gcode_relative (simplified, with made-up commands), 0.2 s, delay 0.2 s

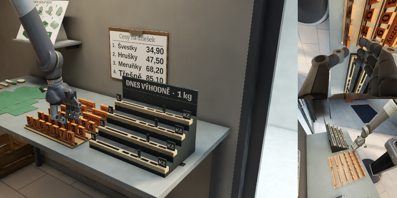R 442 -126 985, 16 4 -99, 94 31 17, 21, tips 0 -7 173, 30 37 178, 0 37 178, -30 37 178. Camera -56 -1275 1517, 61 71 -34, 76 -65 0

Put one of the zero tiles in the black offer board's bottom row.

G91 G1 X0.5 Y0.1 Z-10.8 A0.0 B0.0 C0.0 S21.0
